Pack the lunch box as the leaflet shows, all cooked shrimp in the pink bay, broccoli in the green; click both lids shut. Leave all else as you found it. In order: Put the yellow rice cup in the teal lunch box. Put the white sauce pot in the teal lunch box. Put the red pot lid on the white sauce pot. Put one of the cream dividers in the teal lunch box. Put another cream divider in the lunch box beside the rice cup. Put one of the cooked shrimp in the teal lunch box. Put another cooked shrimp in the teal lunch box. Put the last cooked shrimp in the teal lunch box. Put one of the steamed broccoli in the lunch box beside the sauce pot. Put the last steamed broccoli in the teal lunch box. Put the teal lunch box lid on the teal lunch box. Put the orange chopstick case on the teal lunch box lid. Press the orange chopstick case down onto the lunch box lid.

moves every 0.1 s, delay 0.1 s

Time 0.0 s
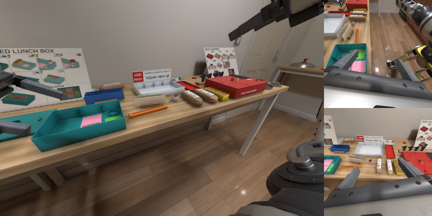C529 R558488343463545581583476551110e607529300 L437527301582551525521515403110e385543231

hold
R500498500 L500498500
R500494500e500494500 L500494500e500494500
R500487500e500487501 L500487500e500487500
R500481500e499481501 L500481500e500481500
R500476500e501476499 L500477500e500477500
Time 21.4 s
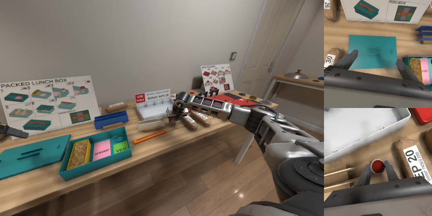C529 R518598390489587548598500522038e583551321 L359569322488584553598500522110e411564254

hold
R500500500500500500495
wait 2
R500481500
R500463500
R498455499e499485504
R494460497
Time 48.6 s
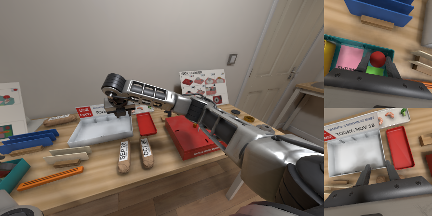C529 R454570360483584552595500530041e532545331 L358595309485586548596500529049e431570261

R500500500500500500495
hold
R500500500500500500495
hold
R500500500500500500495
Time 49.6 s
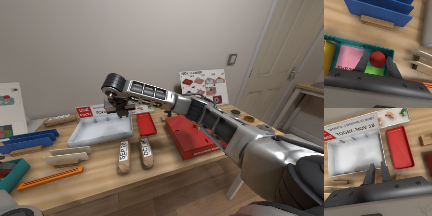C529 R454570360483584552595500530018e532545331 L358595309485586548596500529049e431570261

R489501493500493500500 L500485500
R480501487500486499500 L501470500
R475501484500482499500 L505463499
R474500484500482500500 L511464499501501500500
R474501484499482500500 L519467499502501501500e509494506
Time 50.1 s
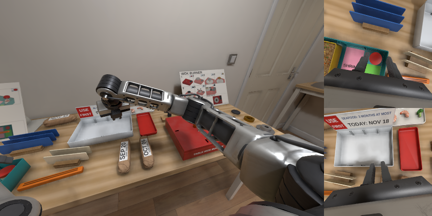C529 R446570355474584547587499549018e529545331 L359583309485586548596500529049e430566263

R475501484499482499500 L524469498503500501500e511502502
R475501484500482499500 L522476498503500500500e506507498
R475500483500482500500 L516483499502500500500e502507497
R475501483499482500500 L508491500e500504498
R475501484499482500500
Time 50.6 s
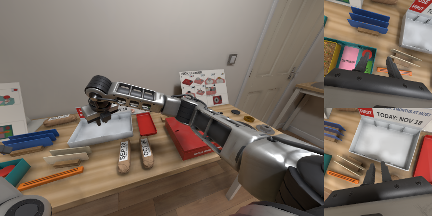C529 R432571346461585536566499575018e523545329 L369570308484584552596500529049e434566263

R475501483500482500500 L500500500
R475501483500482499500
R476500483500483499500
R476500483499483500500
R476501483499482500500
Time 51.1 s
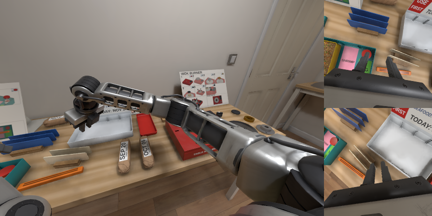C529 R419571337453586521538499592018e515544326 L369570308484584552596500529049e434567263

R476501483500482500500
R476500483500482500500
R477500483500482499500
R477501483500482499500
R477502483500483500500
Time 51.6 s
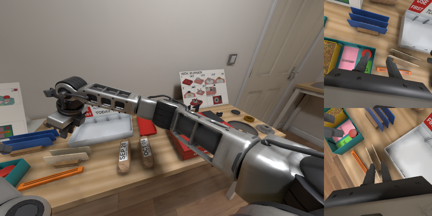C529 R406571328450586503506499600018e504542320 L369570308484584552596500529049e434567263

R481506486499486500500
R487511490500490500500
R493514495500495500500
R498514498500498500500
R500509500
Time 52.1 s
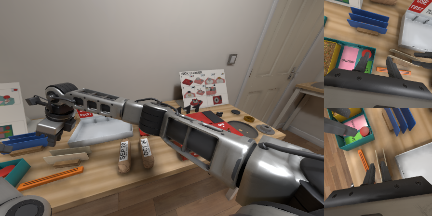C529 R398576323450587493487500599018e495542314 L369570308484584552596500529049e434567263

hold
hold
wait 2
R504518498
R506534497
R506537498
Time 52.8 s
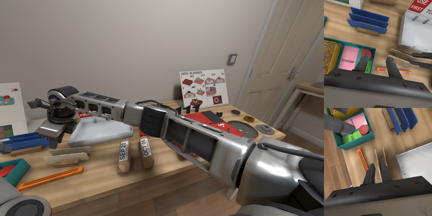C529 R399580322450587493486500599018e496545314 L369570308484584552596500529049e434567263

R503528499
R502520499
R501514500
R501507501
R500503500
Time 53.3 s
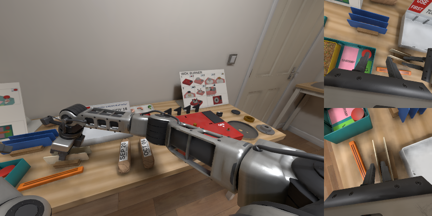C529 R401594322450587493486500599018e499552314 L369570308484584552596500529049e434567263

hold
hold
R500500500500500500482
hold
hold
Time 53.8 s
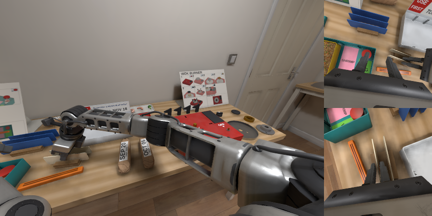C529 R401595322450587493486500599002e499553314 L369570308484584552596500529049e434567263

hold
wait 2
R500480500
R500462500
R501456501500502500500
R503464501500505500500
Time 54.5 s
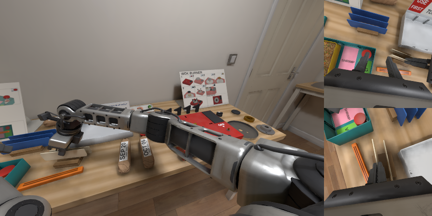C529 R401587322450587493486500599002e499549315 L369570308484584552596500529049e434567263

R506475502500509500500
R509485503500513500500
R511493504500516500500e509502507
R512497504500517500500
R512499504500518500500
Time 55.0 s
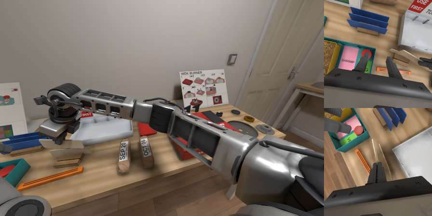C529 R404575323450587503505500600002e502544319 L369570308484584552596500529049e434567263

R513498504500518500500
R513498504500518500500
R513498504499518499500
R513498504499519499500
R513498504500519500500
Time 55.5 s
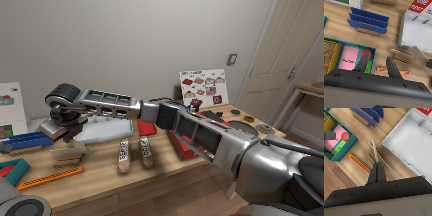C529 R411574325454587519538500593002e506544321 L369570308484584552596500529049e434566263

R513498504501518500500
R513499504500518500500
R514498503500518500500
R514498503500518500500
R514498503500519500500
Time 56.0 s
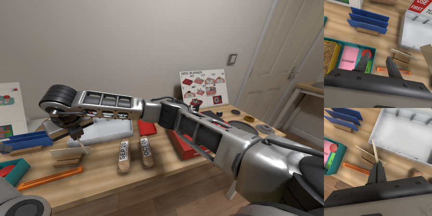C529 R418573327461587532564500577002e507544322 L369570308484584552596500529049e434567263

R514499503500519499500
R514498503500518499500
R514498503500518500500
R514498503500518500500
R514498503500518500500e500490501
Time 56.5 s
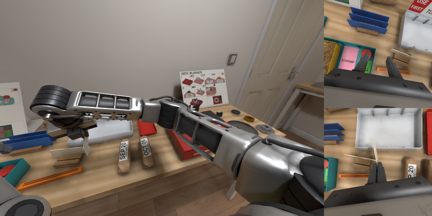C529 R426572329476586544588500548002e507543322 L369570308484584552596500529049e434567263

R514498503500518500500e501486502
R515498503500519500500e499485501
R515499502499519499500e498486500
R514498502500518499500e499485500
R514498502500518500500e499485501
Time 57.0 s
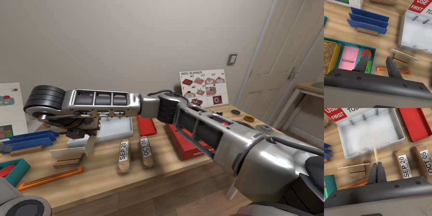C529 R434571330493587549599500515002e506537322 L369570308484584552596500529049e434567263

R515498502500518500500e500486500 Le499499500
R515498502500518500500e501486500
R514498501500518500500e499488499
R511498501500515500500e500490499
R508499500500510500500e499492499
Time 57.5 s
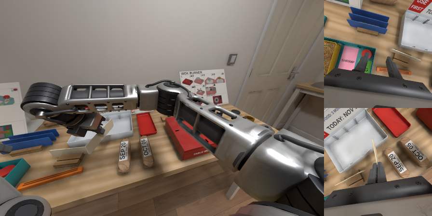C529 R441570331509586549598500482002e506530322 L369570308484584552596500529049e434567263

R505499500500505500500e500497500
hold
hold
hold
B500500502
